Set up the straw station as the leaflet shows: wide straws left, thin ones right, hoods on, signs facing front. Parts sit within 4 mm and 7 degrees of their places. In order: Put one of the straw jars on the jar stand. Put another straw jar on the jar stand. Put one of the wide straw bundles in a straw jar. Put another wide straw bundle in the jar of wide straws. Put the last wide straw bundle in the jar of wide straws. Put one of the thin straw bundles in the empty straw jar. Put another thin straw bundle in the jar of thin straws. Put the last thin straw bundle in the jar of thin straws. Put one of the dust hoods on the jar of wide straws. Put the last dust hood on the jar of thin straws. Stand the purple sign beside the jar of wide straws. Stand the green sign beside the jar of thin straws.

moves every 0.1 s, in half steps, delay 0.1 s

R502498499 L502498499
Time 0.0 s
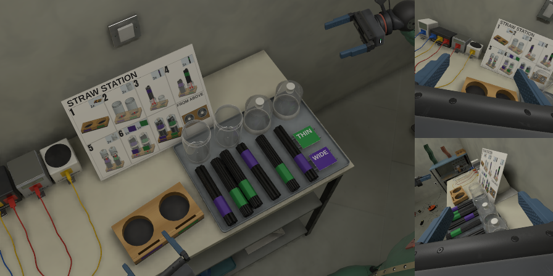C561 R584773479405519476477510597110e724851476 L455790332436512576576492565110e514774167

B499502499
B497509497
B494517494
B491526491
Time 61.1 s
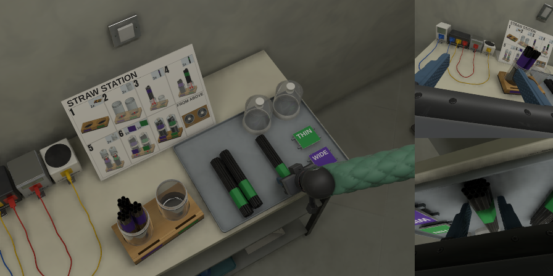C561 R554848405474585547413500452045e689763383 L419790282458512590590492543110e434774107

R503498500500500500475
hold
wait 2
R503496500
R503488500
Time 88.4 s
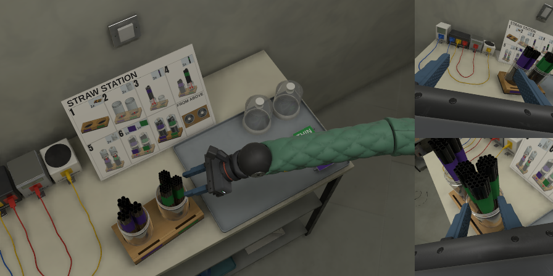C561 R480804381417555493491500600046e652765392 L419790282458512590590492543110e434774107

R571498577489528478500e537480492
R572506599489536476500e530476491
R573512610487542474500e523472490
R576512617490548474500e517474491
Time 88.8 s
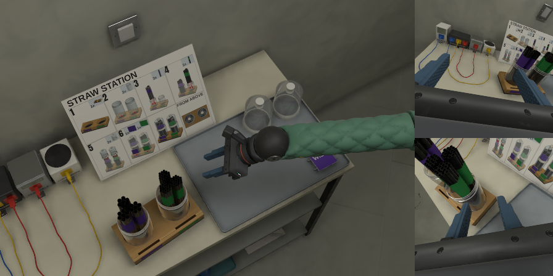C561 R496803399426567505514508599046e664758389 L419790282458512590590492543110e434774107

R577512618492552475500e511478493
R577514618493552479500e505480494
R577512618498552483500e499478494
R577512618501554486500
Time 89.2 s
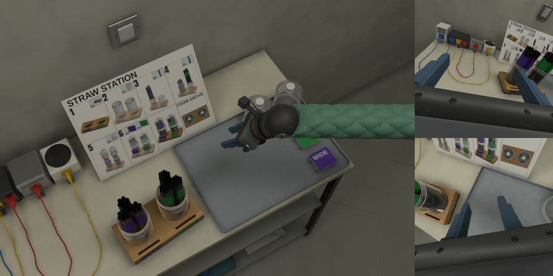C561 R509806420441577522545509589046e667755388 L419790282458512590590492543110e434774107

R577510615503556487500
R573510610505554491500
R565506601508548493500e484490500
R555506582508538496500
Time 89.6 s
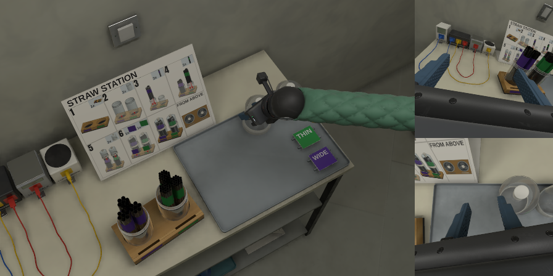C561 R527809447463581544579503561046e669752386 L419790282458512590590492543110e434774107

R536500552507526498500
R522500530504516498500
R508498512
hold
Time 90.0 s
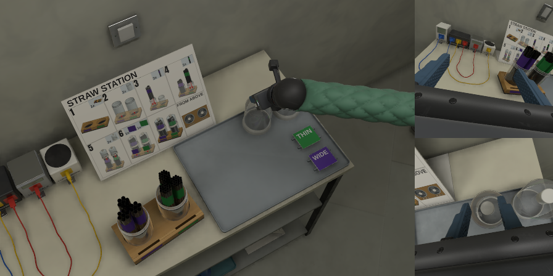C561 R533810457472580553588500548046e668751386 L419790282458512590590492543110e434774106

R503498500
hold
R503500500
R501506498
R501516498
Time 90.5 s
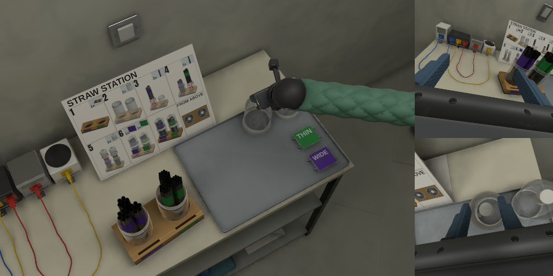C561 R533811457472580553588499547046e668752387 L419790282458512590590492543110e434774106

R501526498
R503530500
R503530500
R503524500
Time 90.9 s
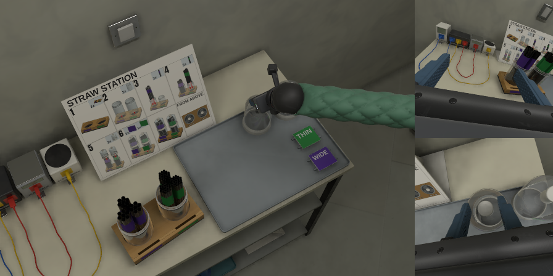C561 R533816457472580553588499547046e667754387 L419790282458512590590491543110e434774107

R503516500e486506504
Re488500503
R502498497
hold
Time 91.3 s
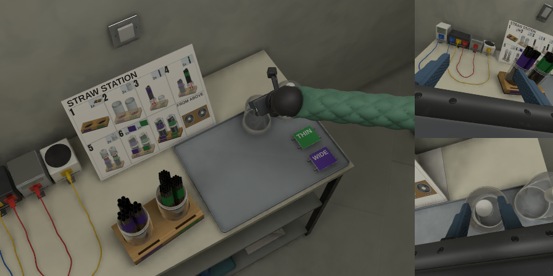C561 R533819457472580553588499548046e667754387 L419790282458512590590492543110e434774106

R503500500
hold
R503498500
hold
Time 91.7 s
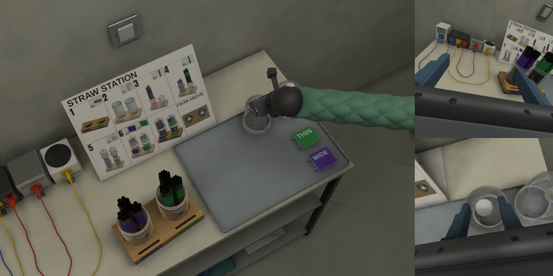C561 R533820457472580553588499548046e667755388 L419790282458512590590491543110e434774107

R504496498
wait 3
R503496500500500500469
hold
hold
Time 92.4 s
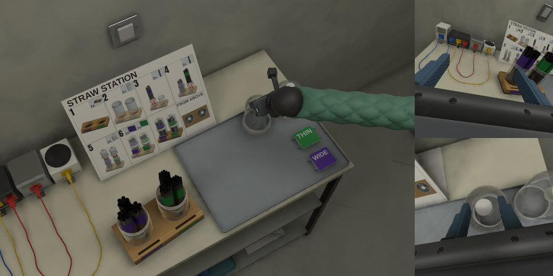C561 R534819457472580553588499548046e667754387 L419790282458512590590492543110e434774106

hold
hold
hold
R503494500
R503484500
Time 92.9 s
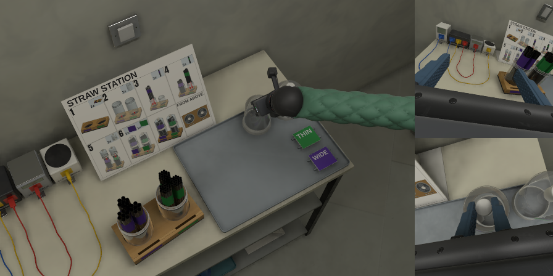C561 R534819457472580553588499548025e667754387 L419790282458512590590492543110e434774106

R503466500
R501446498
R496430492e488476496
R487422482500496500500e484470495
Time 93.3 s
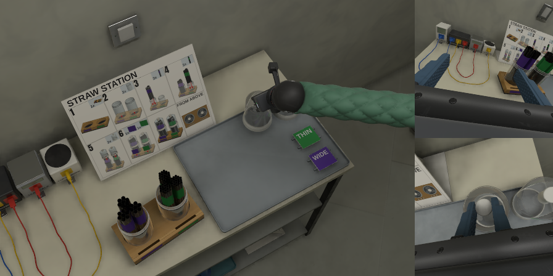C561 R533812457472580553588499547025e668753387 L419790282458512590590492543110e434774106

R471422466500494500500e473470496
R454426448498490499500e464470497
R440432434498486499500e453468498
R430432424498484499500e446466498
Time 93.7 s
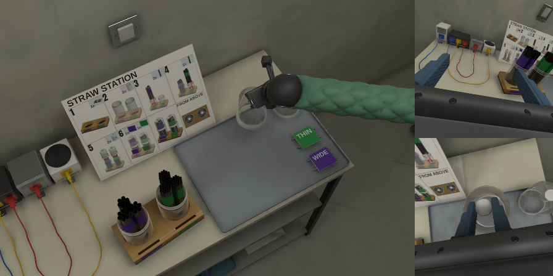C561 R526796449470581551585499552025e665746385 L419790282458512590590492543110e434774106

R427436419498484499500e441468497
R425438417497484500500e440470495
R425436417497482500500e435470494
R427438419500482500500e435472494
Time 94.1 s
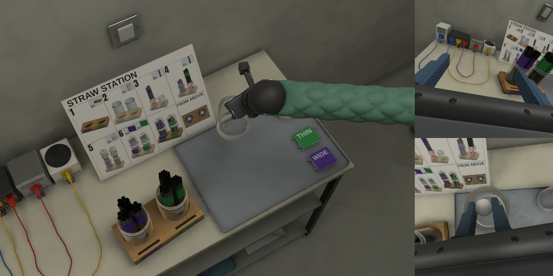C561 R509783432465582546578499562025e655738384 L419791282458512590590491543110e434774107

R425436417500484500500e432472492
R424436416500484500500e429470489
R427436419500482500500e429472487
R425436417499482502500e427472485
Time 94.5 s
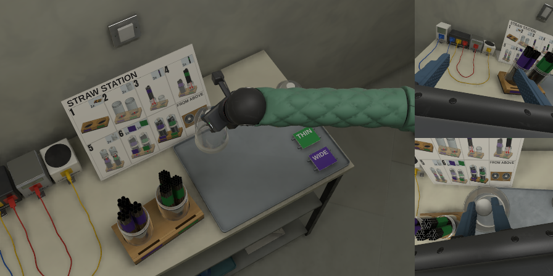C561 R493770415460582541570499571025e643731382 L419791282458512590590491543110e434774107

R425436417499482502500e426476484
R425434417500484503500e423474482
R425440417502484501500e422478479
R427444419502484501500e421480478
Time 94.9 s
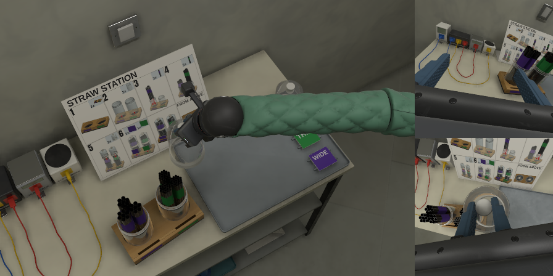C561 R476758397455582536561499579025e630724378 L419791282458512590590491543110e434774107

R424458416502484501500e418486478
R427478419500486503500e419492479
R427504416500488503500e418500481
R424522416500490503500e414506480
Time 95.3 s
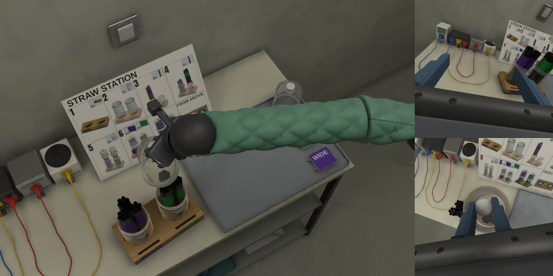C561 R460751380451581531552499586025e615719373 L419791282458512590590492543110e434774107

R429532423502490501500e418510481
R436534426502492501500
R451526443500494503500
R467516461500496503500
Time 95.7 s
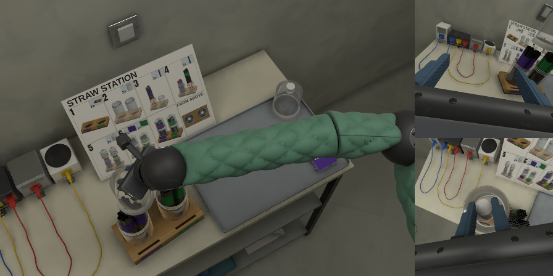C561 R445758364448581528547499589025e600719369 L419791282458512590590491543110e434774107

R485506480
R497500490
hold
hold
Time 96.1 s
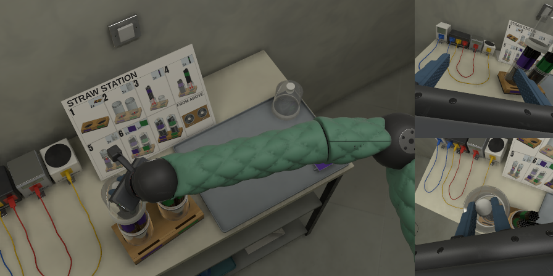C561 R441760360447580528545499589025e595720367 L419790282458512590590492543110e434774107

hold
R503502500
R503510500
R503524500
R504540498
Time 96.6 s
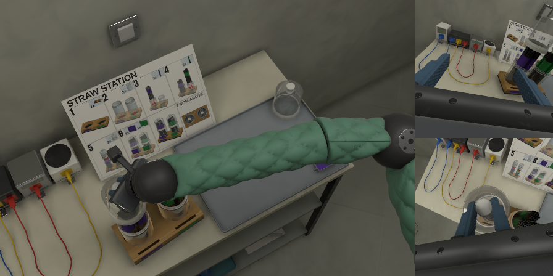C561 R441761360447580528545499589025e595720368 L419791282458512590590492543110e434774107

R504554501
R504560501500498500500e485528509
R503560500
R504552498
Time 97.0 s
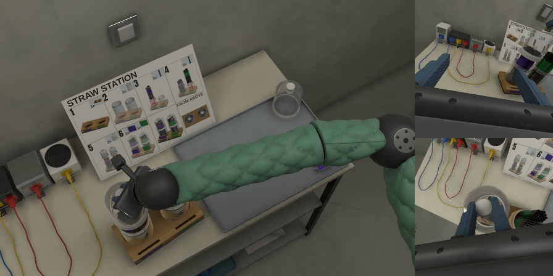C561 R441773360447580528545499589025e595724370 L419791282458512590590492543110e434774107

R504544498
R504534498
R503526500
R503520500
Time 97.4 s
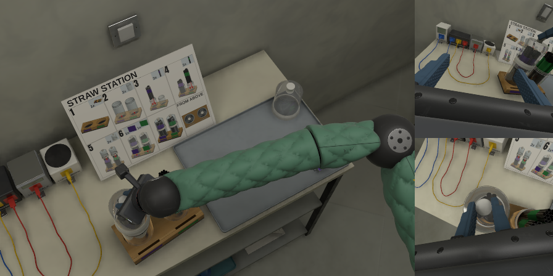C561 R441783360447580527545499590025e594728372 L419790282458512590590492543110e434774107

R503512500
R504508498
hold
hold
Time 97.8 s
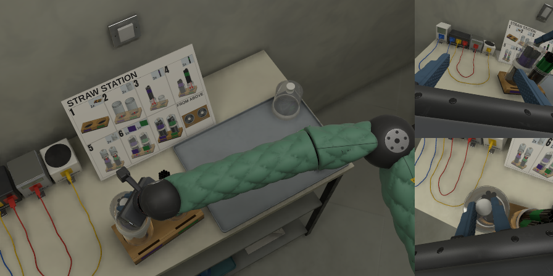C561 R441786360447580527545499590025e594730372 L419791282458512590590492543110e434774107

hold
R503500500500500500520
hold
hold
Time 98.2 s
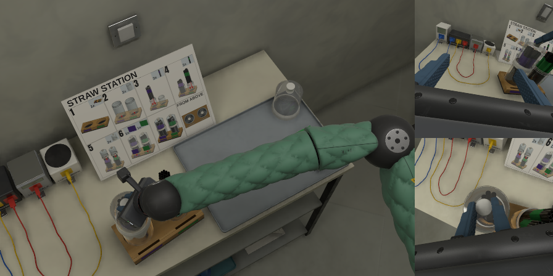C561 R441786360447580528545499589027e594730372 L419791282458512590590492543110e434774107

hold
hold
R507488498
R514482496
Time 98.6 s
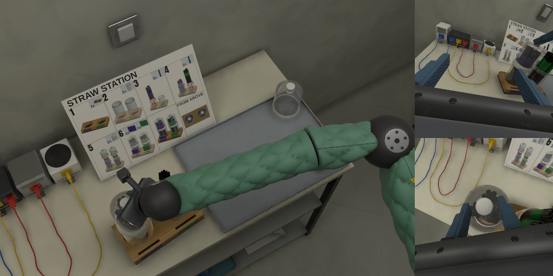C561 R441787360447580528545499589045e594730372 L419791282458512590590492543110e434774107

R526476500500504500500
R539472508498506499500
R557478528498512499500e535488507
R571488549497516498500e547490512
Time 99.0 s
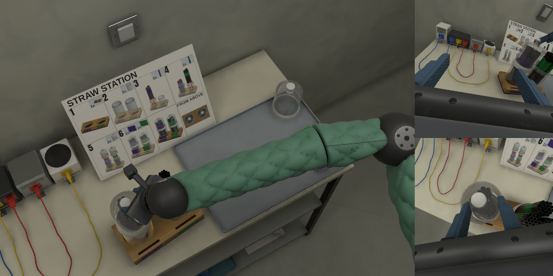C561 R447782361448581529547499588045e598728373 L419791282458512590590491543110e434774107

R582502571497522498500
R591512585498526496500
R593518589498528496500
R594518591500528497500e560510517
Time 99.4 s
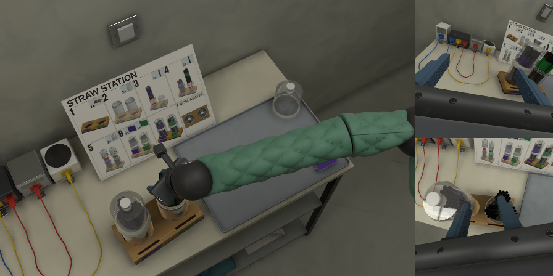C561 R464784377455582536561499579045e612726376 L419790282458512590590492543110e434774107

R591518588500524500500e560510515
R591518591500524500500e563514517
R593520589498520499500e562522519
R594522593501516498500e566526517
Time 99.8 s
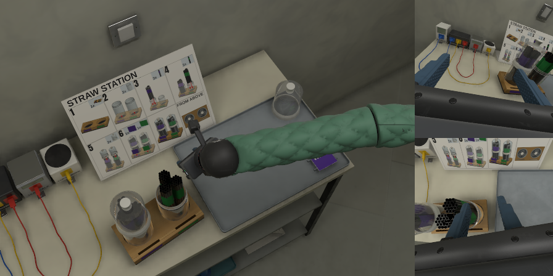C561 R483788395462582542574500567045e628728380 L419790282458512590590492543110e434774107

R593524589501514498500e564530516
R594522591500514500500e566530514
R593522589502512501500e564530513
R591522588503512500500e561532510
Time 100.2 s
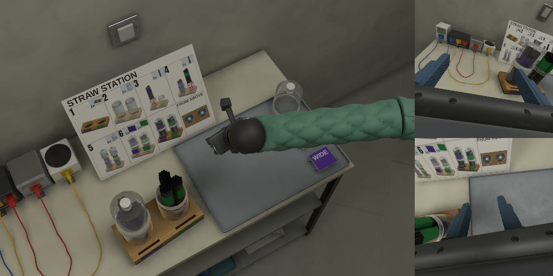C561 R502794415467582546581499559045e644733383 L419790282458512590590492543110e434774107

R591524588503512500500e558534508
R591524591502512501500e556534507
R590522590502512501500e553532504
R593522589502512501500e550534504
